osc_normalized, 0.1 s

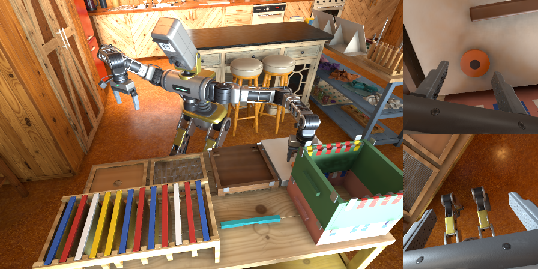R 388 -110 291, 0 0 -100, 0 -100 0, 110. L 146 653 86, 1 0 -100, -31 95 0, 66. Base. Camera 979 696 821, -66 -44 -62, -53 85 -4

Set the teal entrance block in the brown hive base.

[0.000, 0.000, 0.000, 0.000, 0.000, 0.000, -1.00, 0.064, -0.097, 0.059, -0.001, 0.000, -0.089, -0.21, 0.000, 0.000, 0.000]
